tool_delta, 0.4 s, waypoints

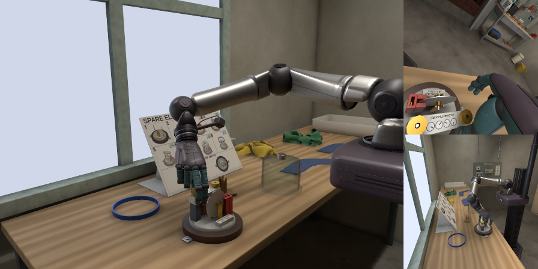R -17 321 749, 0 100 -1, 22 -1 -98, 72, tips 15 3 125, 24 90 126, 6 90 125, -10 40 65, -22 40 58. Base. Camera 439, 0 21 98, 100 2 0

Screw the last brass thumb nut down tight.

R500509501501500500500t500500500i500500500m500500500r500500500l501499502 B500500500
